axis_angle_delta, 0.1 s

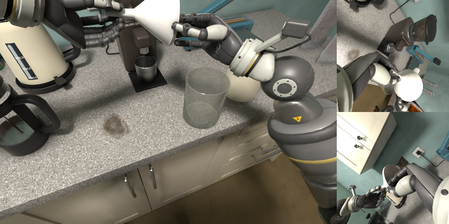R 525 -78 259, 7 98 18, 99 -9 10, 0, tips 14 32 104, 18 43 106, 3 42 104, -11 43 103, -23 40 92. L 563 24 268, 23 -97 -7, -50 -18 85, 8, tips 14 -27 105, 19 -48 106, 4 -47 106, -10 -42 102, -23 -43 92. Camera 227 -13 388, 64 -10 -76, -16 -99 0

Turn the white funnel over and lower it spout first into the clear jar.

right position: 0.0 -0.1 -0.1; gripper: 0.0; thumb: 0.1 1.8 -0.7; index: -0.2 -1.2 -0.5; middle: 0.0 -0.4 -0.1; ring: 0.0 -0.3 -0.2; little: 0.0 0.0 0.0
left position: 0.1 -0.1 0.0; gripper: 0.6; thumb: 0.0 0.1 0.0; index: 0.0 -0.1 0.0; middle: 0.0 -0.1 0.0; ring: 0.0 0.0 0.0; little: 0.0 0.0 0.0
